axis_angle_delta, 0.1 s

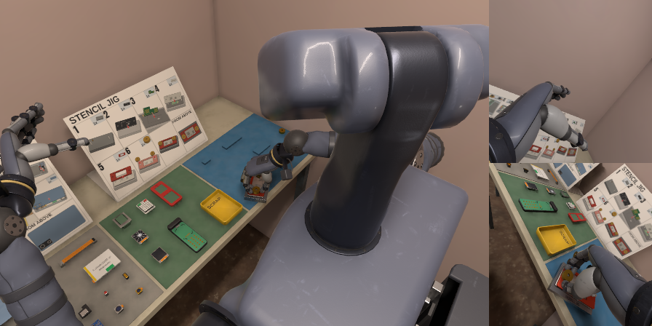R 403 -319 45, 0 0 -100, 86 51 0, 20, tips 15 29 124, 24 65 126, 6 63 125, -10 40 65, -22 39 59. L 586 75 441, 18 -98 -9, -95 -15 -29, 96, tips 15 12 123, 21 -106 124, 4 -106 125, -13 -107 122, -28 -104 102. Base. Camera -1 225 824, 46 -55 -70, -77 -64 0

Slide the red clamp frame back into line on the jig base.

right position: 0.0 0.0 0.0; rotation: -0.43 0.86 0.28 0.1; gripper: 1.3; thumb: 0.1 0.8 -0.3; index: -0.1 -0.3 -0.1; middle: 0.0 -0.2 -0.2; ring: 0.0 0.0 -0.1; little: 0.0 0.0 -0.1
left position: 0.1 0.0 0.0
base: 0.0 0.0 0.0
